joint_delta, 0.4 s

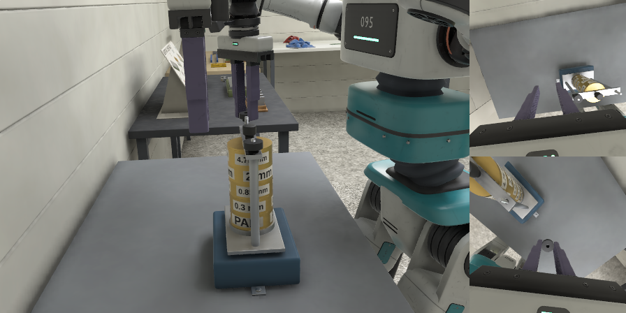R joints 109 30 -94 111 -73 89 -126, 380 -86 236, -1 0 -100, 46 -89 0, 30. L joints 109 38 -87 72 100 -108 -155, 534 269 327, 0 0 -100, -18 -98 0, 44. Torso joints 362. Base. Camera 612 837 473, -20 -92 -34, -97 23 -4

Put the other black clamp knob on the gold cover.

R534343555333548553347490 L500500500500500500500500
